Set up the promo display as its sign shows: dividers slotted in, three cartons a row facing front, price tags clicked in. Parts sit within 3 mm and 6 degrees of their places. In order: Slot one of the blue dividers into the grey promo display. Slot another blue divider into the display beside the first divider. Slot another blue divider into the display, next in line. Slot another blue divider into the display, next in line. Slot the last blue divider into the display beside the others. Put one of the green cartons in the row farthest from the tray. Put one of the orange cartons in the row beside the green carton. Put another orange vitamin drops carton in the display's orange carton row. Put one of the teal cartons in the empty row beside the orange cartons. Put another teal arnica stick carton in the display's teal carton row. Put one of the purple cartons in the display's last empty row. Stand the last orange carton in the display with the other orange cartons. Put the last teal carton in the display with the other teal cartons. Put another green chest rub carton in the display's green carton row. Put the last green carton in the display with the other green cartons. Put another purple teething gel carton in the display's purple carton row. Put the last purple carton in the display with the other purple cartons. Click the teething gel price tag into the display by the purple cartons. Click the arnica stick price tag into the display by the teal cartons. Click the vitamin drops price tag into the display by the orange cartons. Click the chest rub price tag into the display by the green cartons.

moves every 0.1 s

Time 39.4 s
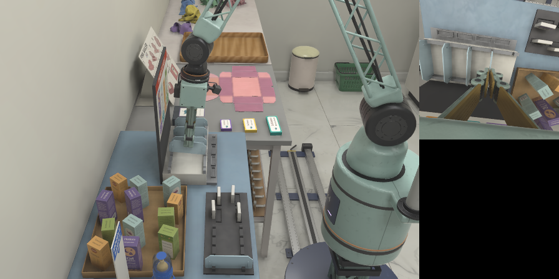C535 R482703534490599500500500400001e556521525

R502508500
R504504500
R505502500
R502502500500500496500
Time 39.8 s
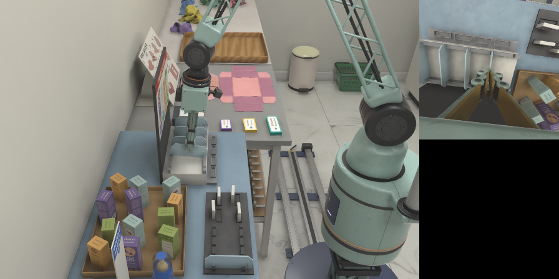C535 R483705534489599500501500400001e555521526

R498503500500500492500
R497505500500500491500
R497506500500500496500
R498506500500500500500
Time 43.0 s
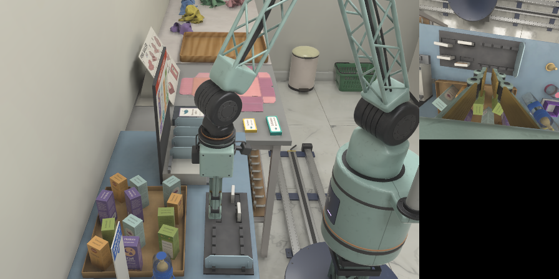C535 R506702448499600502500502400015e566519480

R524516439
R521516448
R517515459
R511514475
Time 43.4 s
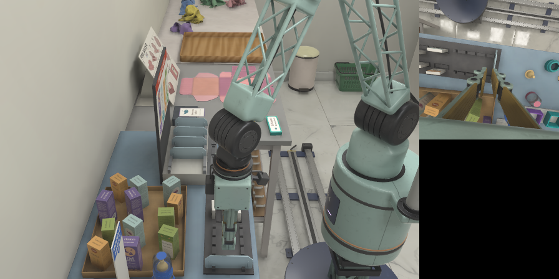C535 R515708428499600502500502400015e567523465

R505512487
R502507495
hold
R500501500
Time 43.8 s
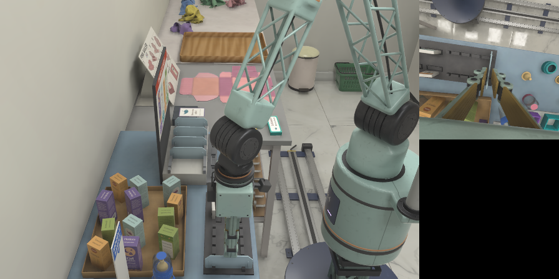C535 R515710426500600500500500400015e565525463

hold
R500502500
R500509500
R499517500
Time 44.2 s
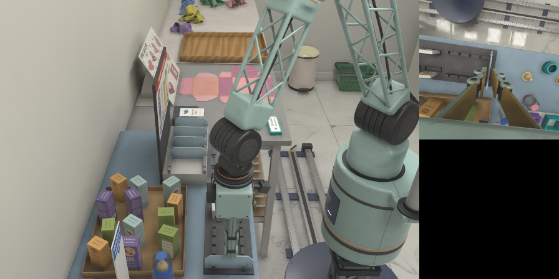C535 R515713426500600500500500400015e564526462

R499520500
R500516500500500500485
R501509500
hold
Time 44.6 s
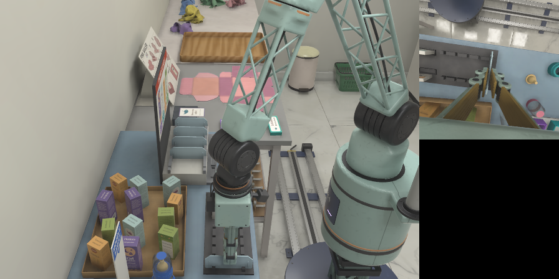C535 R515719426501600500500500400003e559529459

hold
hold
hold
R499498500
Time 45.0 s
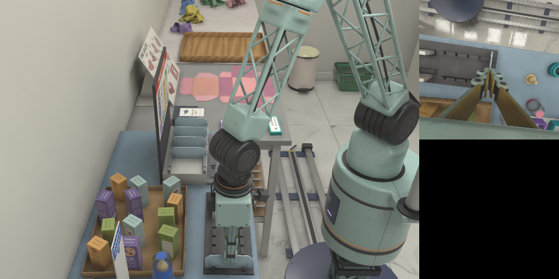C535 R515718426500600500500500400001e559529459

R499490500
R500479501
R499468510
R496464522
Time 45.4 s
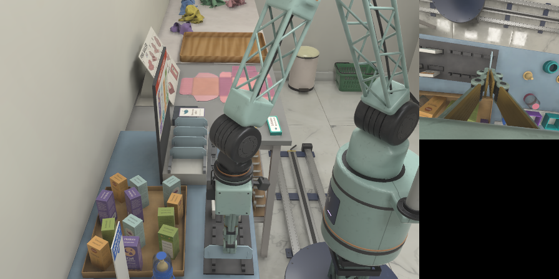C535 R515708429500600500501500400001e565525464

R492468540500500501500
R489476556501500502500
R487483566
R487488568502501502500
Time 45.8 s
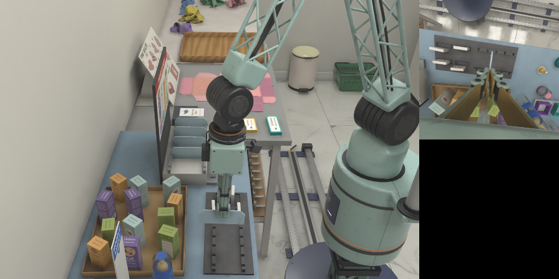C535 R510698452498600497501497400001e571517481

R485492568503501502500
R485493568504500502500
R483493567504500502500
R482493567503500503500
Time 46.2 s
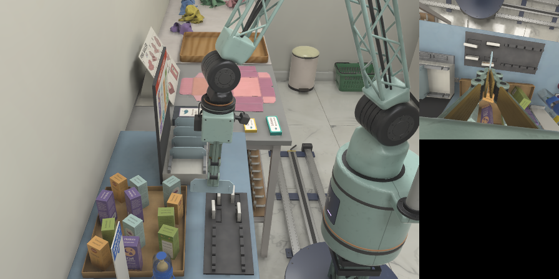C535 R502695480495600497501497400001e572514497

R479494567503500503500
R475495565504501503500
R470497561504501502500
R467499556504500502500
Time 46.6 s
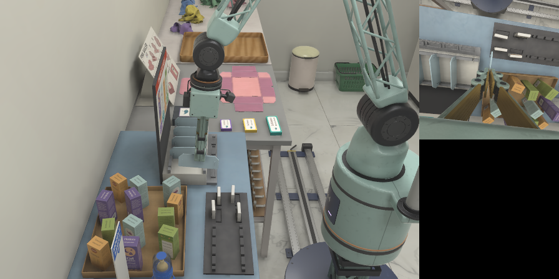C535 R491693506492600497500497400001e569514510

R469507546503500502500
R475515533503500503500
R485518518
R495515507
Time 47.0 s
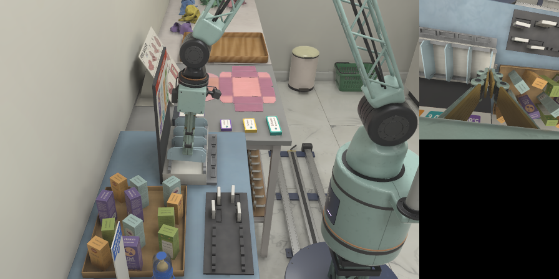C535 R482698518490600499501499400001e560518517

R499508501
hold
hold
R500501500
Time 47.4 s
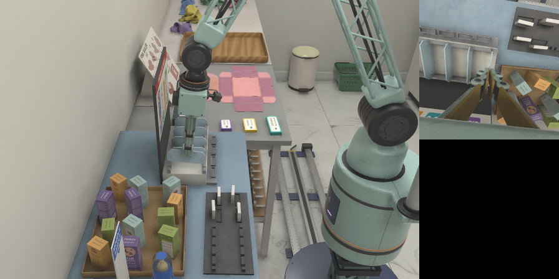C535 R482699518489599500501500400001e559519516

R500502500
R500508500
R500514500
R500515500
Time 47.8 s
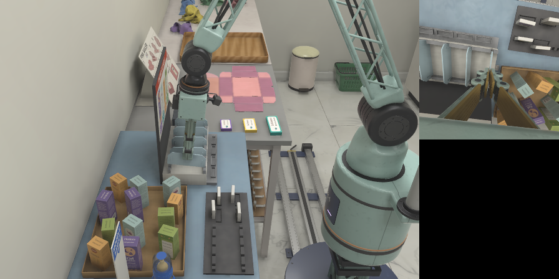C535 R482704518490599500501500400001e556520516

R501509500
R503503500
R505502500500501500500
R502502500500501496500
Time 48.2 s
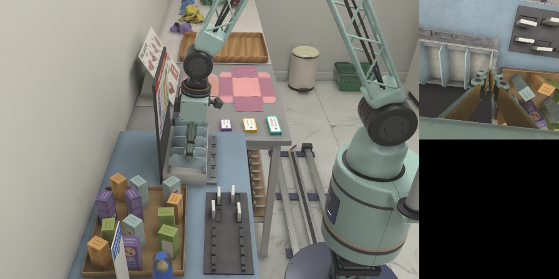C535 R483705518489599500500500400001e555521516

R498503500500500492500
R497505500500499492500
R497506500500500496500
R498506500
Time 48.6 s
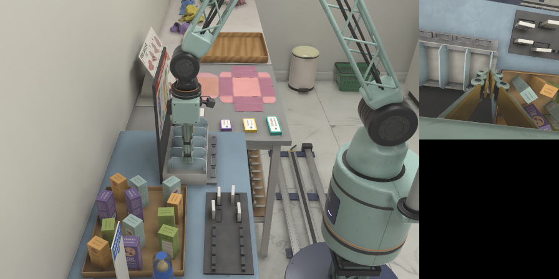C535 R482707518499600500500500400001e549524516

R498506500500500499500
R499504500
hold
hold
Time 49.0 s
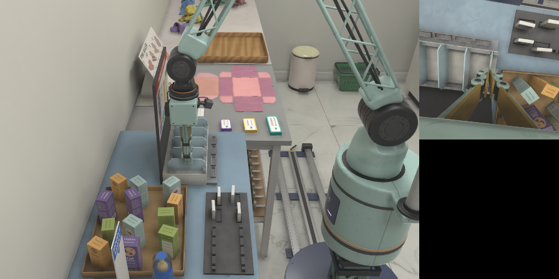C535 R482708518501600500500500400001e547526516

hold
hold
R500501500500500501510
R499501500500500501509
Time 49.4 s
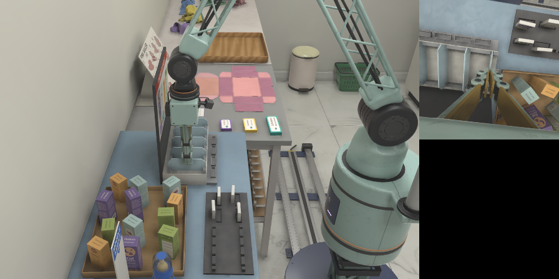C535 R482708518501600500500500400002e547525516

hold
hold
R501498500
R500488500
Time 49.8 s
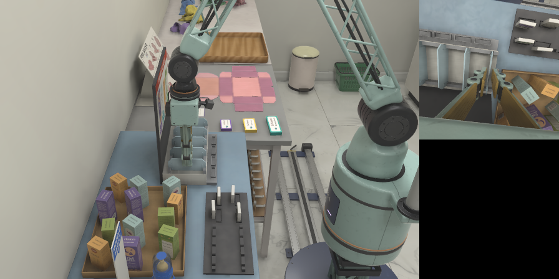C535 R482708518500600500500500400015e547525516

R500478499500499500500
R500469491500493500500
R499468481500485501537
R499477464500473502500
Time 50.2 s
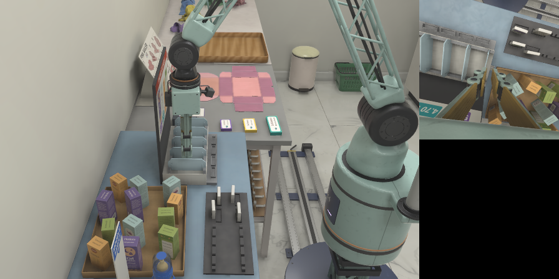C535 R481695512498600500515500401015e557520514

R497489450499462503500
R493499443498457503500
R490500444497456502500
R487502446496457502500
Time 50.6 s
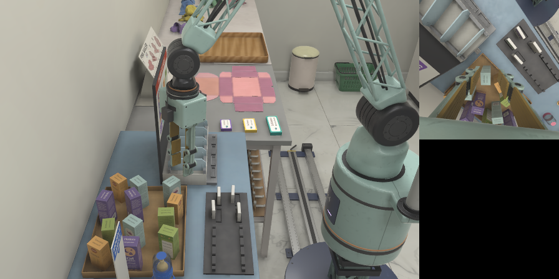C535 R479694489496600497570501429052e559519504

R486502447495458502500
R486502449495459502500
R485503452494462501500
R485504456494465501500
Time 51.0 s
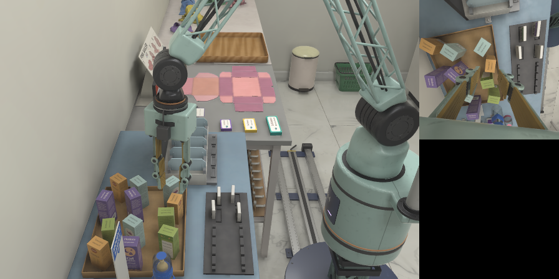C535 R473694468498600491598500478052e554523496

R487507464495471501500
R492508473496479500500
R495510484497488500500
R497509492497494500500
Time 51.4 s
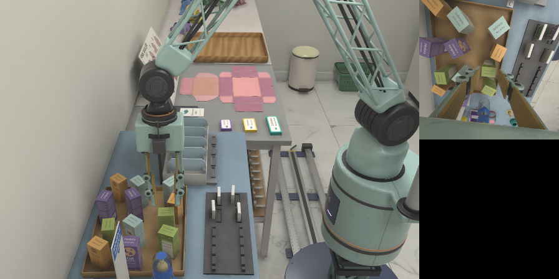C535 R470698458502599488600499506052e547527490

R499505498
hold
hold
hold
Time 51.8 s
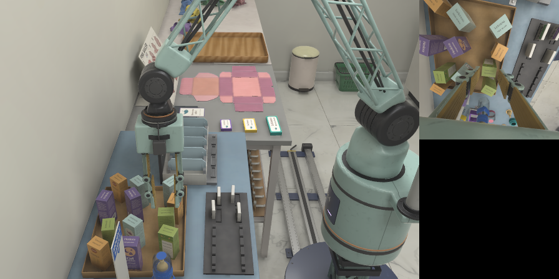C535 R470698458502599486600499506052e546528491

R500510499
R499518499500499501500
R499522499
R500517500500500500489
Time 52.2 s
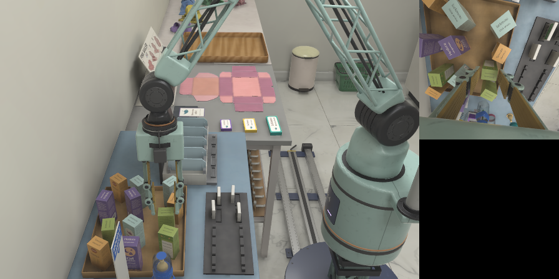C535 R470705458501599486600500507052e543531490

R500510500500500500500
hold
hold
hold
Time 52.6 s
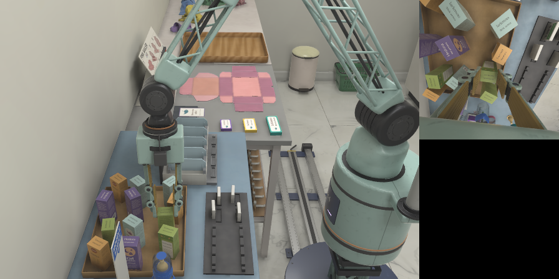C535 R470707458501599486600500507044e541532489

hold
R500498500
R500491500
R500479500
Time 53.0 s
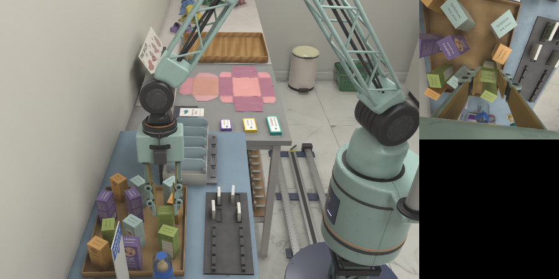C535 R470704458501599486600500507044e542531489

R501460500
R501447501
R504446507500503499500
R507456515500507499500
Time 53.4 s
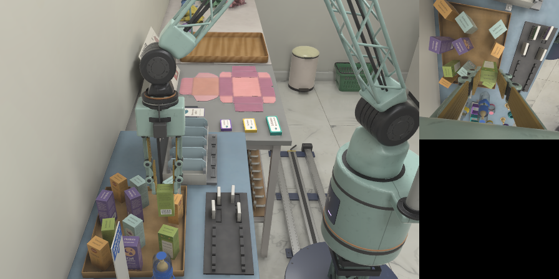C535 R471684460500599486600501504044e555523493

R516471530500513499500
R523483545500519499500
R522493557500524500500
R517497563501526499500
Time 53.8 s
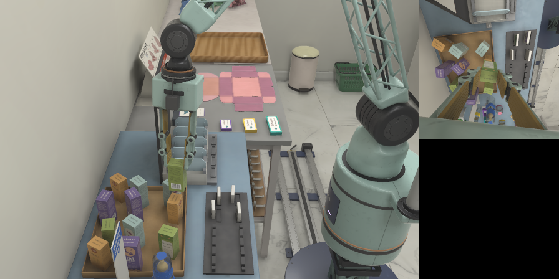C535 R479677479495599485597501475044e568515503

R510499565502527498500
R505499567502527498500
R502500567503527499500
R499500567503526499500
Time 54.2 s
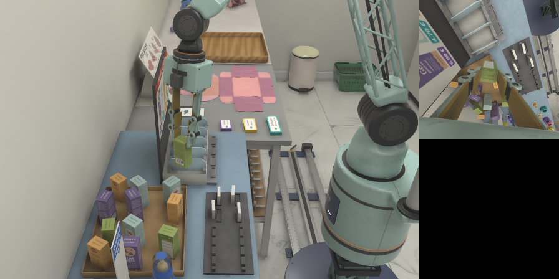C535 R481677507491599486580499440044e573512515

R497500567503526499500
R496499568503526499500
R496499568503526499500
R495500568503526500500
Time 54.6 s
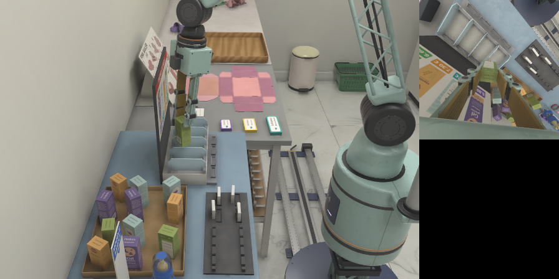C535 R479676535488599490552498415044e574512525

R495500568503527500500
R495500566503526500500
R496502562503524499500
R496503557503522499500
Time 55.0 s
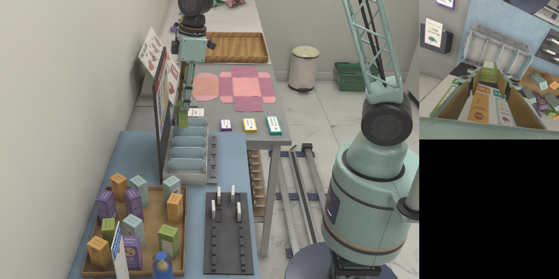C535 R477676562487599495519497402044e572514535

R496505546503518500500
R497506535503514500500
R498508521503509500500
R499508511
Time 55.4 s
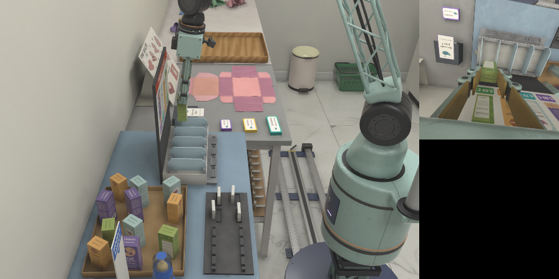C535 R475678575486599499501499400044e569516542

R499506504502502500500
hold
R500500499500500500500
hold
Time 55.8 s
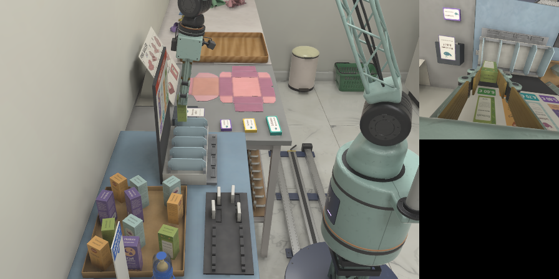C535 R475679575486599500500500400044e568517542

hold
R499513501
R499526501
R498531501
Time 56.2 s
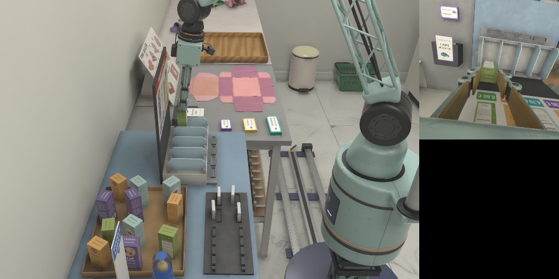C535 R475687575487599499500499400044e565519543

R499524500
R498518500
R497516500
R498511499
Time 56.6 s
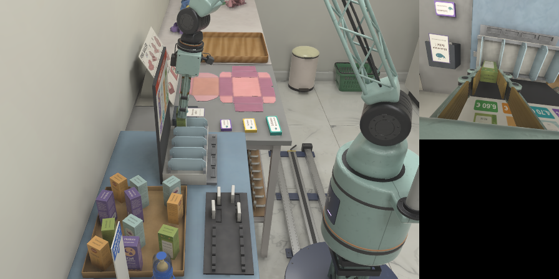C535 R474694575486599500500500400044e559522546

R499508500
R500503500
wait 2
R500500500500500500510
R500500500500500500507
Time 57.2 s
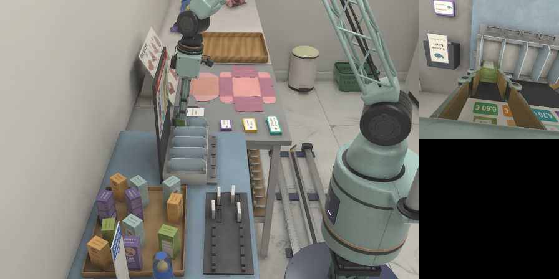C535 R474696575486599500500500400044e557523546

hold
hold
R500494500
R500485500
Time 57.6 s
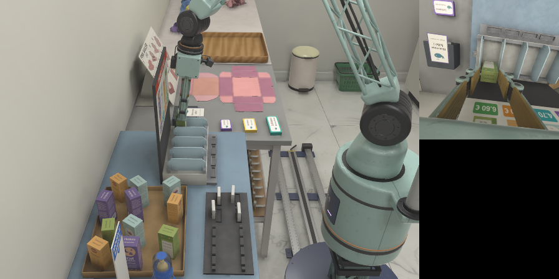C535 R474695575486599500500500400051e558523546

R500473499
R500464498
R501463486500501500500
R503472467500502500500
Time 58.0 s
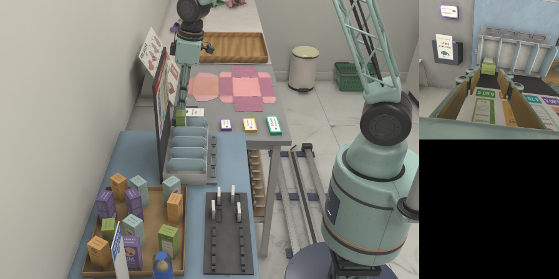C535 R474681573485599500500500400051e567517541

R503486449500503499500
R504497438500504499500
R506504433499505499500
R506509431499505500500
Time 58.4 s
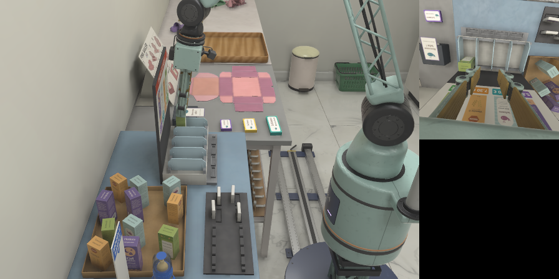C535 R476678549486599502494501400051e572513528

R506511432498504500500
R505512431498504500500
R505512432498504500500
R505513431497504499500
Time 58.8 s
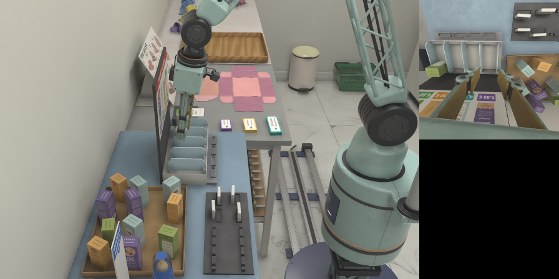C535 R479683521486599505487503401051e572513515

R503514432497504499500
R502514432497504500500
R501515432497504500500
R499516435497504500500
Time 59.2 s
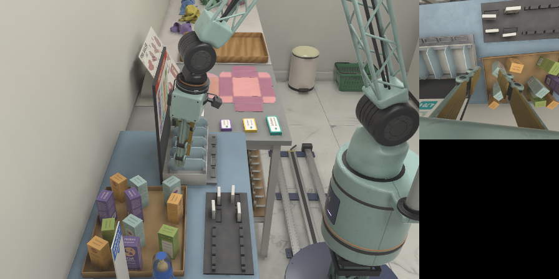C535 R480688492486599505480502402051e568515502

R497518442497503499500
R496519452497503499500
R496518467497502500500
R498516482
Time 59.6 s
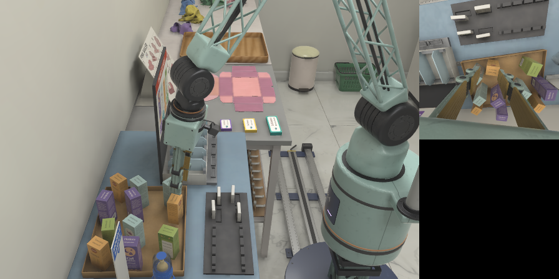C535 R479696472487599506475503403051e561520490

R500511494
hold
hold
hold
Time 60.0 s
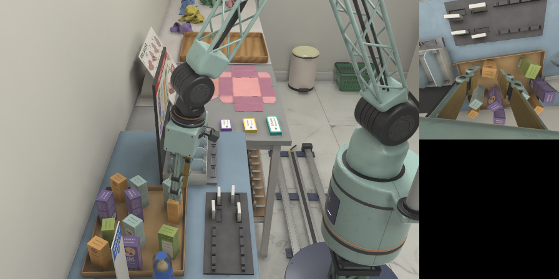C535 R479698471487599504475501403051e559521490

hold
R500506500
R500512500
R500518500
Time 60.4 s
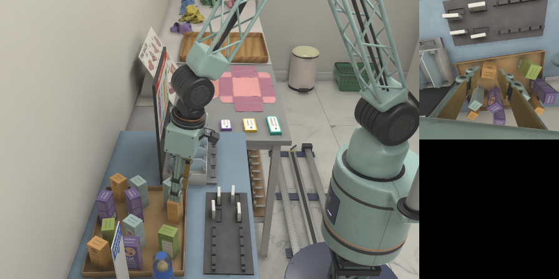C535 R479701471487599504475500403051e557522489

R501518500
R500515499
R500509500500500500490
R500504500
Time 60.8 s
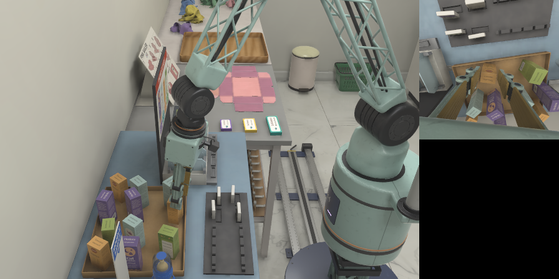C535 R479707471487599504475500403051e552525488

hold
hold
hold
hold
R500499500
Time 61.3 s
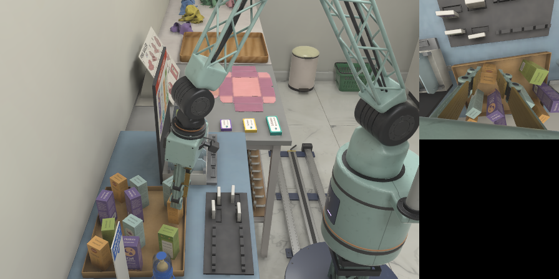C535 R479707471487599504475500403044e552525488

R500490500
R501479501
R506464506
R512456513500499500500
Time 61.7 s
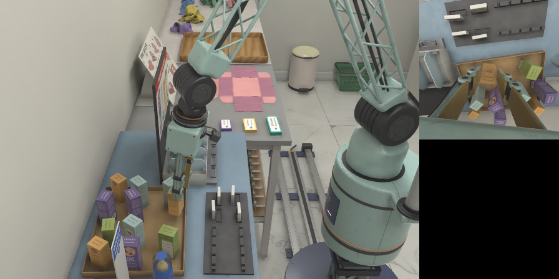C535 R481697472486599504476500403044e559521490

R524459527500498500500
R532469541500496499500
R531478553500495499500
R524482560501495498500
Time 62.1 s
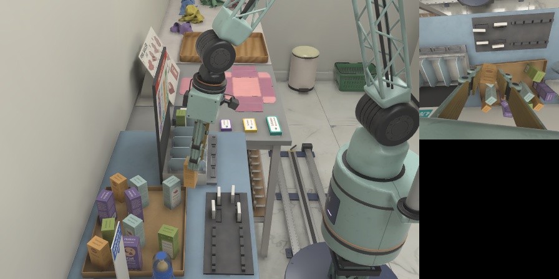C535 R492684490485599501482498402044e578511502

R512487564502495498500
R501488566502495498500
R493490567503496499500
R487490567503496499500
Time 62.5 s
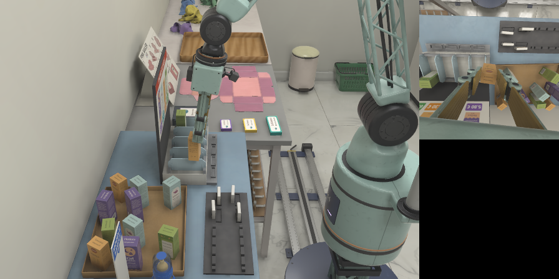C535 R492678518486599498490497401044e584508515

R483491566503496500500
R480492566503495500500
R479495564504496500500
R480499561504496500500
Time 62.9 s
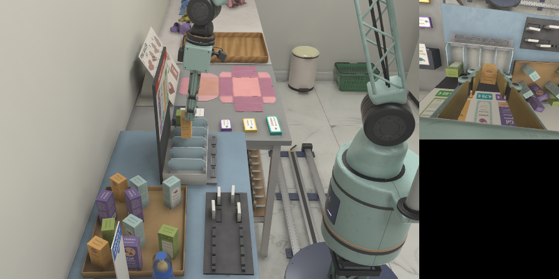C535 R483675544487599498497497400044e579510526

R483505552503497500500
R486509541503497501500
R491513524
R497513510
